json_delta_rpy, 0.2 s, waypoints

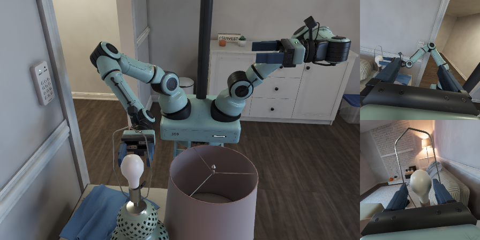R 557 -185 1052, 100 9 2, 9 -100 -2, 65. L 300 155 1287, -4 -100 -7, -100 4 6, 94. Camera 1123 -28 1511, -86 -5 -50, -7 100 1

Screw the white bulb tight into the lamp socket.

{"right": {"position": {"x": 10.8, "y": -4.4, "z": -3.8}, "rotation": {"roll": -0.9, "pitch": 1.1, "yaw": 15.5}}, "left": {"position": {"x": 0.3, "y": -0.1, "z": -0.1}}}
